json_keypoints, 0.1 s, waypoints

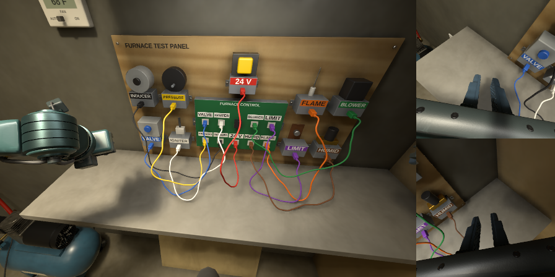R 381 -467 227, 59 -41 -70, -58 -81 -1, 20. L 462 294 186, 65 28 -71, 38 -92 -1, 20. Base. Head 0 35. Camera 117 0 477, 81 0 -58, 0 -100 0
{"right": {"points": [310.5, -417.6, 310.1, 392.5, -451.2, 226.7, 369.3, -483.5, 226.4]}, "left": {"points": [384.2, 260.1, 271.4, 469.5, 275.3, 186.0, 454.2, 312.0, 186.5]}, "base": [0.0, 0.0, 0.000], "head": [0.000, 0.619]}

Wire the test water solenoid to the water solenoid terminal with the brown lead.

{"done": true}
